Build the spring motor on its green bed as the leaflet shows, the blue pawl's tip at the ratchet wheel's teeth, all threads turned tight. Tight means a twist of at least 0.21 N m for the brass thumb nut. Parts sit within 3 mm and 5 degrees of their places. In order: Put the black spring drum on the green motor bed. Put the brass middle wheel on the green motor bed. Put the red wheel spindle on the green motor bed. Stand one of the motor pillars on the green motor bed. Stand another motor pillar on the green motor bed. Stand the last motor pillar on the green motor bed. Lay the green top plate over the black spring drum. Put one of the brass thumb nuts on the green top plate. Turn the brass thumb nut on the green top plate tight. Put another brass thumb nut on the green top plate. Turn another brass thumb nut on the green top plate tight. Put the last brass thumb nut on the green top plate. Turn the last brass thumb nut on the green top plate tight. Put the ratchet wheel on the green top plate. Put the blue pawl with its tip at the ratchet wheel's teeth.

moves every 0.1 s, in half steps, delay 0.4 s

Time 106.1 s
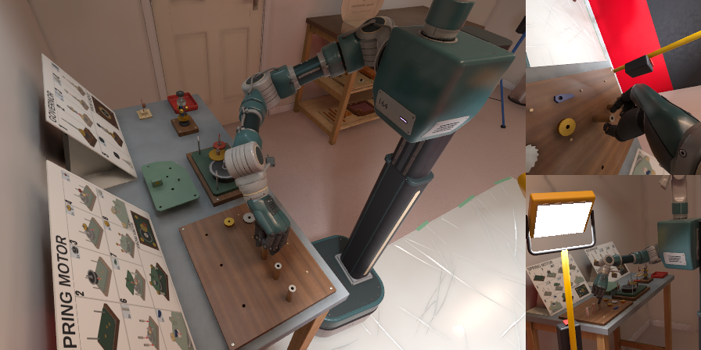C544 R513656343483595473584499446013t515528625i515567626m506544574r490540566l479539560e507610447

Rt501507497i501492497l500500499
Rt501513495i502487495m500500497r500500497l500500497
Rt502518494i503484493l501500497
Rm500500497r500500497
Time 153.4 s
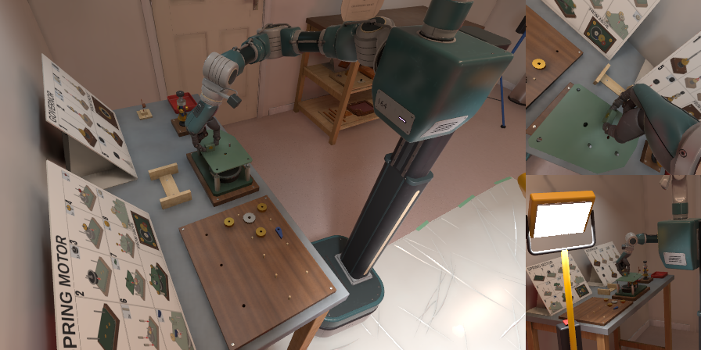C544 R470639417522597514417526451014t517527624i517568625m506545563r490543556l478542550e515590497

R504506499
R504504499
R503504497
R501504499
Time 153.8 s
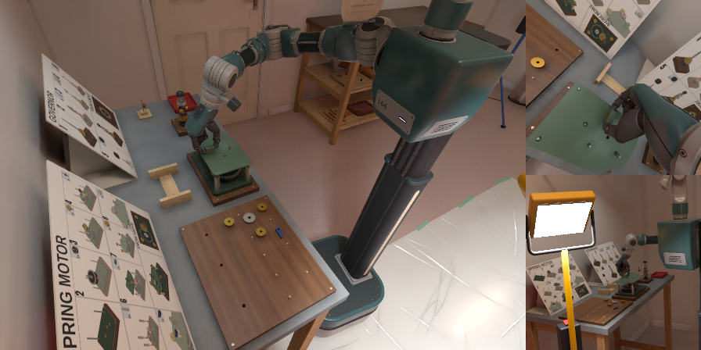C544 R470641417522597514417526451014t517527624i517568625m506545563r490543556l478542550e515591497

R501504499
hold
R504498499
hold
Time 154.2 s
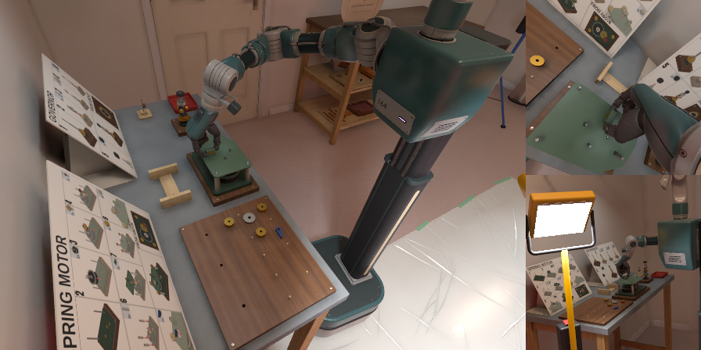C544 R470644417522597514417526451014t517527624i517568625m506545563r490543556l478542550e516592497

hold
R503500500t501515496i501485496
Rt500499500i500499500
Ri500501500
Rt500499500i500502500
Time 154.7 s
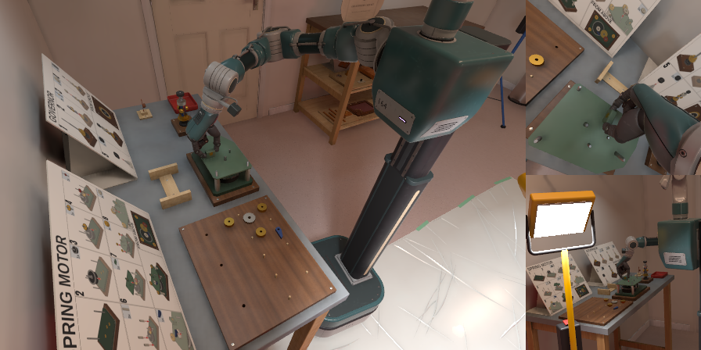C544 R470645417521597514417526451014t517527624i517568625m506545563r490543556l478542550e516592497

Rt500499500i500502500
Rt500498500i500502500
Rt499490500i500508500m500499504r500498504l500498503
Rt498492500i499508500m500499506r500499504l500499503
Ri499505500m500500507r500498507l501498506
Rt499499500i499503500m500500506l501499503
Ri498502500m500500505r500500504
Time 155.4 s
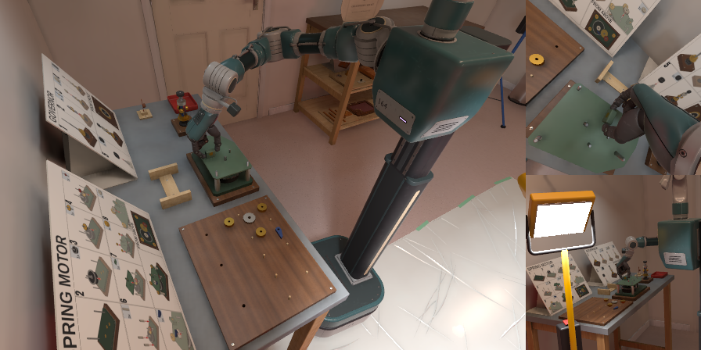C544 R470645417522596514417526451018t517525624i517571625m506545563r490543556l478542550e516592497

Ri498503500m500499504r500500502l500500502
Rr500500502
Ri500499500
Ri501497500r500500502l500500502
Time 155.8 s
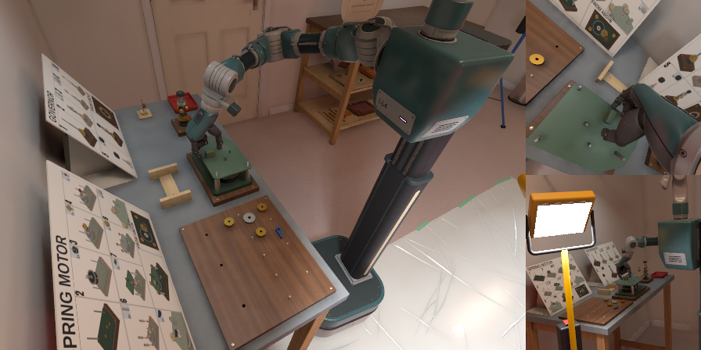C544 R470645417522596514417526451028t516517624i516577625m506544570r490541562l479540556e516592497

Rr500499501
hold
hold
R504486499t500503500i501497500
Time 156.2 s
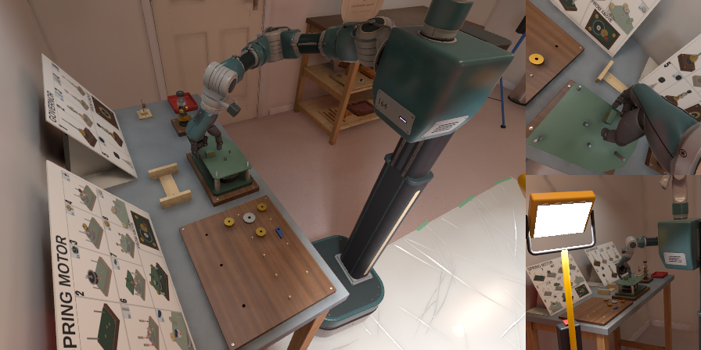C544 R470645417522596515417526451029t515517624i514579625m506543574r490541565l478540558e516592497

R504472499t500501500i500499500l501499501
R507464496499496504500
R513466490497492506500
R521476485496488510500
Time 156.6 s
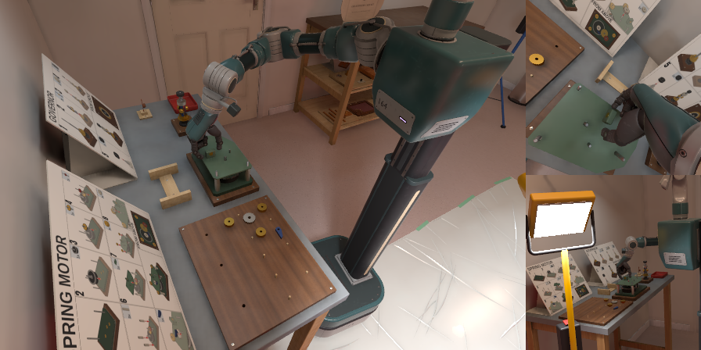C544 R470645417522596515417526451028t515517624i515577625m506543574r490540566l478540559e516592497

R528486478494484514500
R530494479494484514500
R528498480493484513500
R531500478493482513500
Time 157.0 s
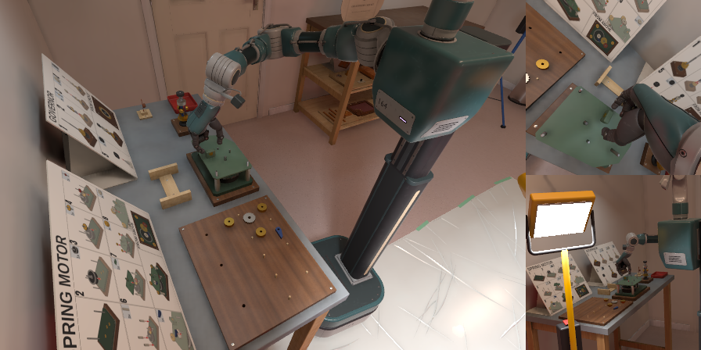C544 R471638416519597514418523448026t516518624i515576625m506543574r490540566l479539560e516590498

R535500473493480516500
R544498468490476518500
R550500462490472518500
R557500458490468516500e507502507
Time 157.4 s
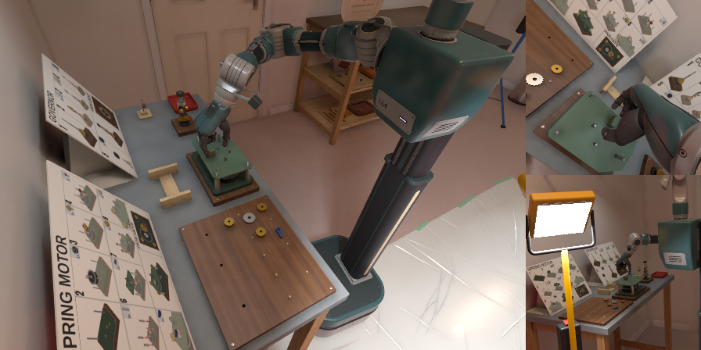C544 R476637411507599511423512437026t516518624i515576625m506543574r490540566l479539560e517591500

R558500454491468511500
R561498451494466506500
R564502445497464500500
R565508444500466494500
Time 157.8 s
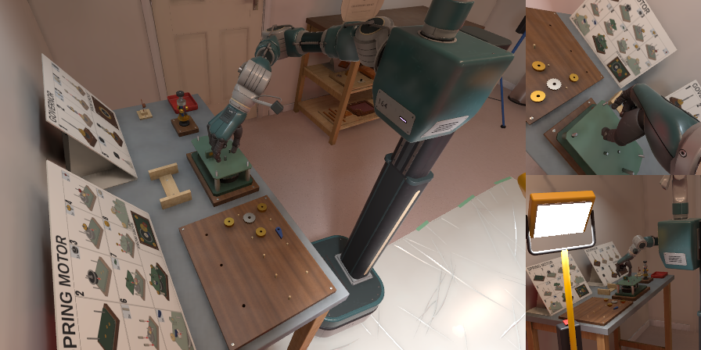C544 R485637404493600504436499424026t516518624i515576625m506543574r490540566l479539560e520592502

R563518444503468489500
R555540451504470487500
R547560459503474489500
R537570472501480493500
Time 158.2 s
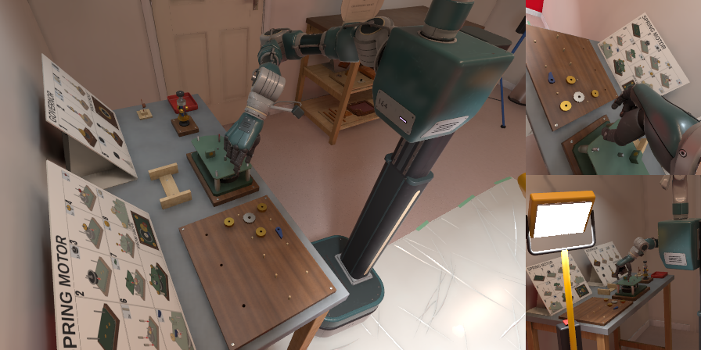C544 R497637393489599498457494410026t516518624i515576625m506543574r490540566l479539560e518594499

R526566480501486496500
R516552487500492497500
R510534493e503508497
R506516497
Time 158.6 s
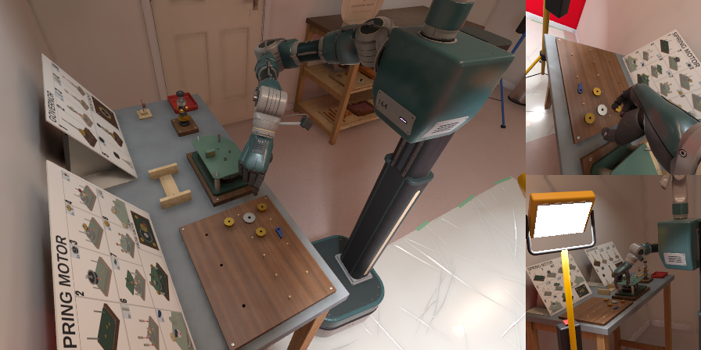C544 R508647384498600499476499403026t516518624i515576625m506543574r490540566l479539560e515600491

R501504499500500500500
hold
R501500499
hold
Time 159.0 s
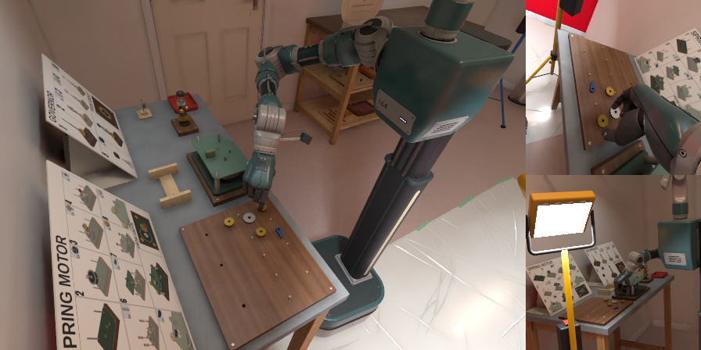C544 R511657382500600500481500402026t516518624i515576625m506543574r490540566l479539560e515605488

hold
R503508497
R503518497
R503526497
R504530499501500499500
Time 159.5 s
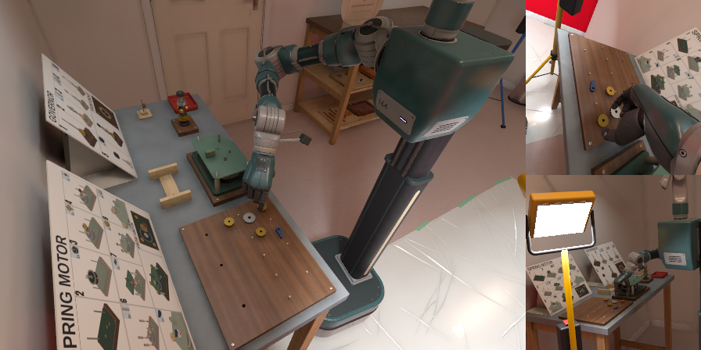C544 R511657382500600500481500402026t516518624i515576625m506543574r490540566l479539560e515605488

R503528500
R503520500
R501510499
R501506499
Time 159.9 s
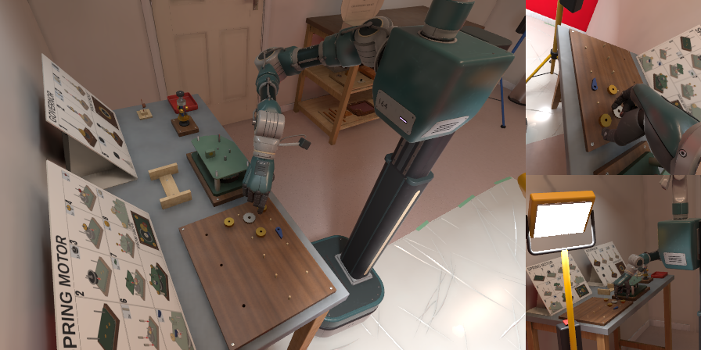C544 R511661381500600500481500402026t516518624i515576625m506543574r490540566l479539560e516606487

R503502500
hold
hold
hold
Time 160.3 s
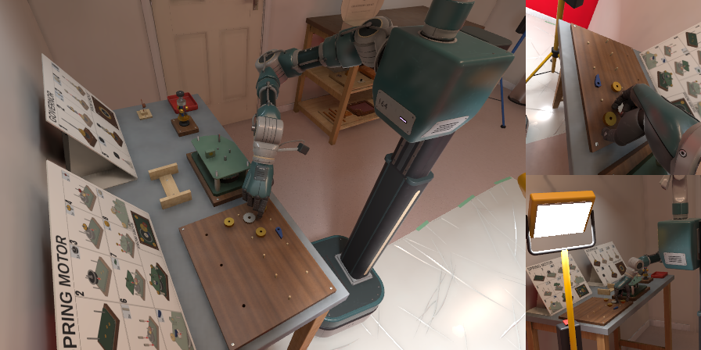C544 R511665381501600500481500402026t516518624i515576625m506543574r490540566l479539560e517608487

Rt500505500i500495500
hold
R501498499i500495500
Rt500504500i500495500
Rt500504500i500495500
Rt500504500i500495500
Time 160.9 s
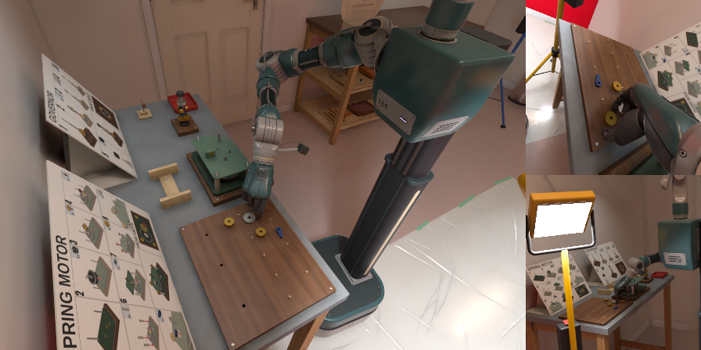C544 R511666382501600500481500402025t516519625i515575625m506543574r490540566l479539560e517608487

Rt499505500i500495500
Rt499505500i500495500
Rt500502499i500498499
Rt501506498i501494498m500500499r500501499l500500499
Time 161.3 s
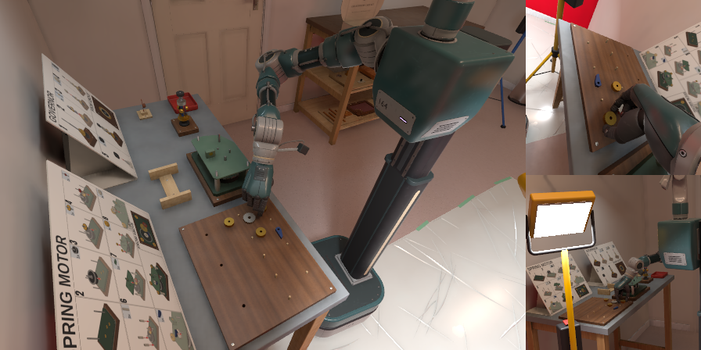C544 R511665382501600500481500402017t516524625i515569625m506543574r490540566l479539560e517608487

Rt501511497i501489497m500500497r500500497l500500497
Rt501514497i501487497l501500497
Rt501513497m500500497r500500497
Ri502487496m500500497r500500497l501501497
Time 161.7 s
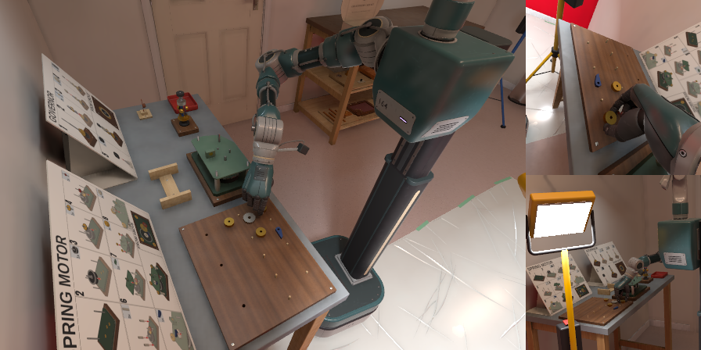C544 R511665382501600500481500402013t515527625i515566626m506543574r490540566l479539560e517608487

Rm500500497r500500497
Rm500500497r500500497
Rt501513496m500500497r500500497l500500498
hold
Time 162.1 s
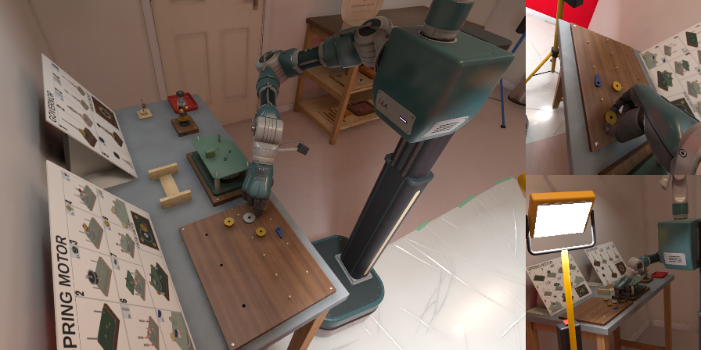C544 R511665382501600500481500402011t515528624i515565626m506543571r490540563l479539557e517608487

Rm500500497r500501497l500500498
hold
hold
Rm500501498r499501499l500501499
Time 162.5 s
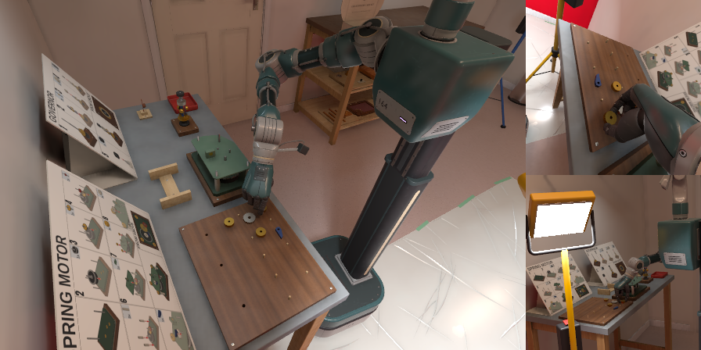C544 R511665382501600500481500402012t515527624i515564625m507543567r491540559l479540554e517608487

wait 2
R503488500m500501499r500502499l500501499
R500474503501498501500
R487456513501492501500
R476444524500488500500
R466430537500484500500
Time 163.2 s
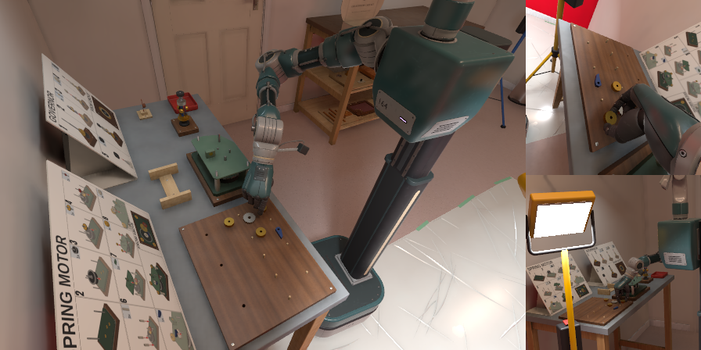C544 R511665382501600500481500402012t515527624i515564625m507544563r490541557l478541552e517608487

R459420544500480500500
R456414546500478500500
R455416548500476500500
R452432551500476500500
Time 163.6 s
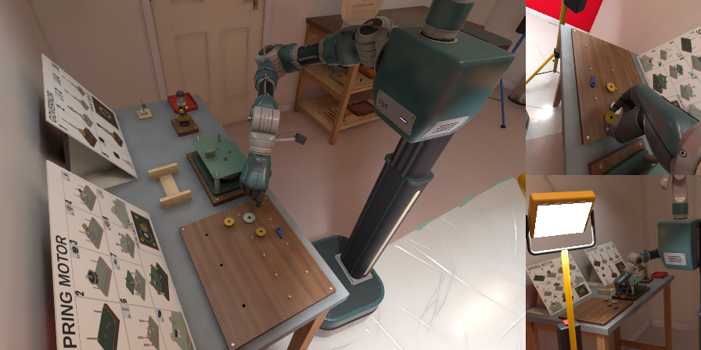C544 R508657384500600501486501401012t515527624i515564625m507545562r490543556l478542551e515603490

R449452551500476497500
R453474546500478497500
R459490544500478500500
R453498549501476501500
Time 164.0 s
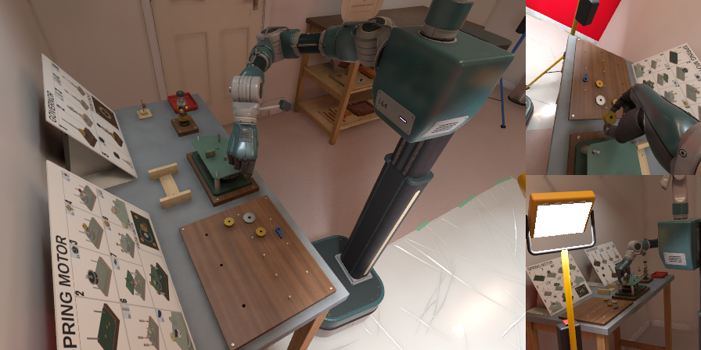C544 R498640395500600500502500400012t515527624i515564625m507545562r490543556l478542551e515591497

R443500559501472501500
R435502568500468500500e493494493
R430504575500464500500e487496484
R428508575500464500500e480500474
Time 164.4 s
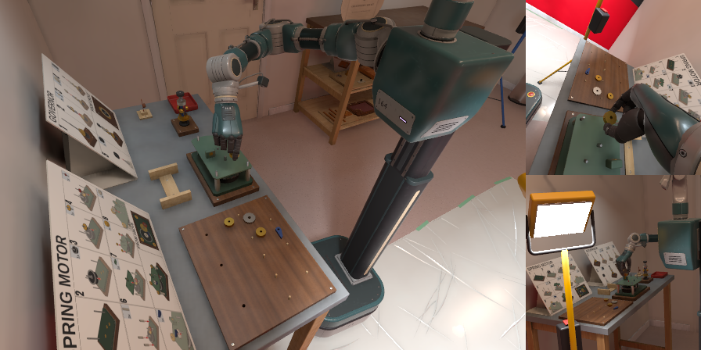C544 R488634405500600500518500402012t515527624i515564625m507545562r490543556l478542551e517587501

R432512573503464500500e475500466
R440514562503468500500
R452512551501474501500
R470514532501484501500
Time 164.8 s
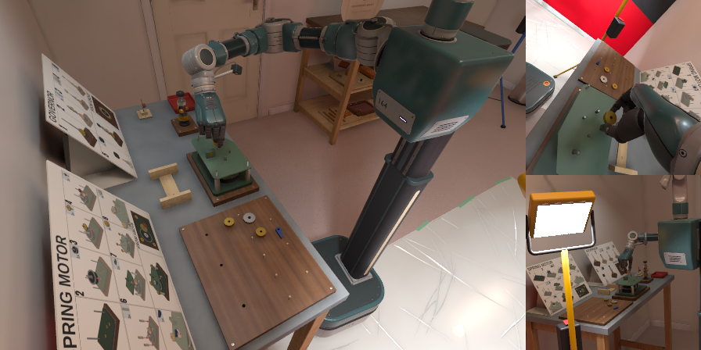C544 R474634419500600499540499408012t515527624i515564625m507545562r490543556l478542551e516586499

R486512517501492501500
R496510507
R500506503501498501500
hold
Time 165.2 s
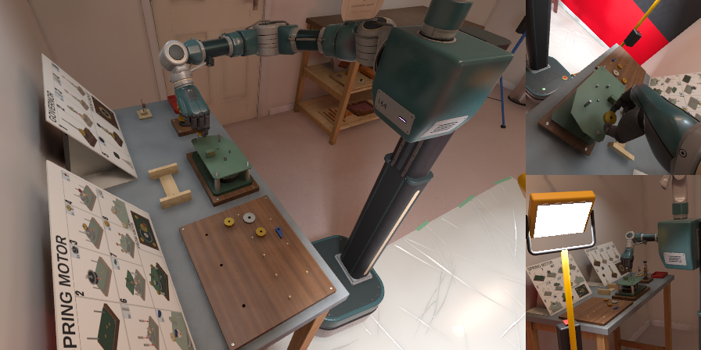C544 R460637433501600499560499420012t515527624i515564625m507545562r490543556l478542551e511587493

hold
R501498499
hold
R503498500
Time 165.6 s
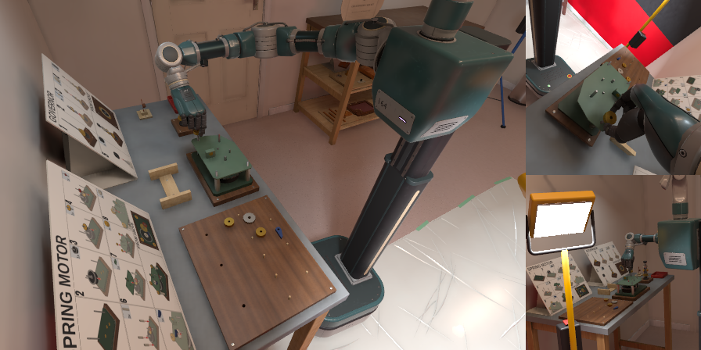C544 R458640435500600499563499422012t515527624i515564625m507545562r490543556l478542551e510588491

Rt502513497
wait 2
R503500500
R501504501
R501506501
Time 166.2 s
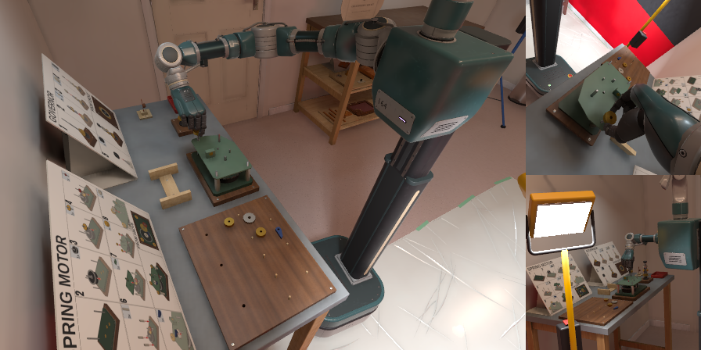C544 R458640436500600500563500422012t515527624i515564625m507545562r490543556l478542551e510588491

R503508500
R503508500
R504508499
R503510497
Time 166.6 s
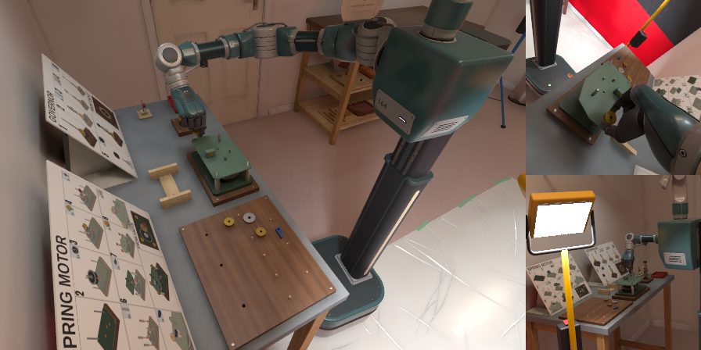C544 R458641436500600500563500422012t516527624i515564625m507545562r490543556l478542551e510588491

R503510497
R503510500
R503508500
R504508499
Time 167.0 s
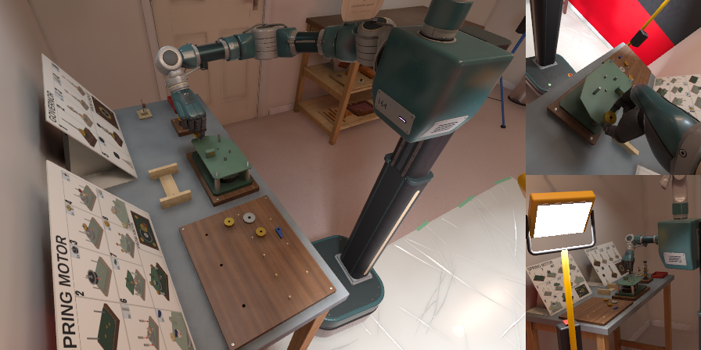C544 R458643436500600500563500422012t516527624i515564625m507545562r490543556l478542551e510589490

R504508499
R504506499
R504498499
hold
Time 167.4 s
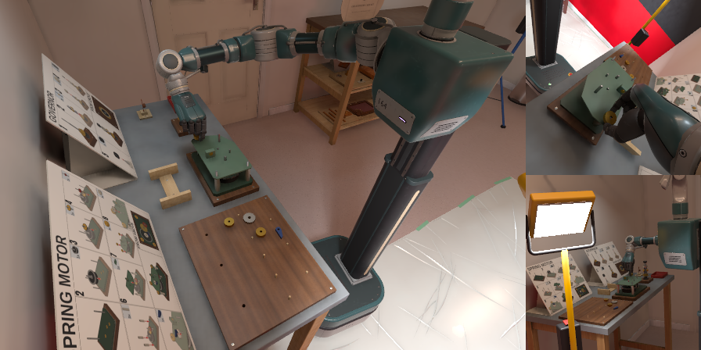C544 R457645436500600500563500422012t516527624i515564625m507545562r490543556l478542551e510590490

R503498500
hold
hold
hold
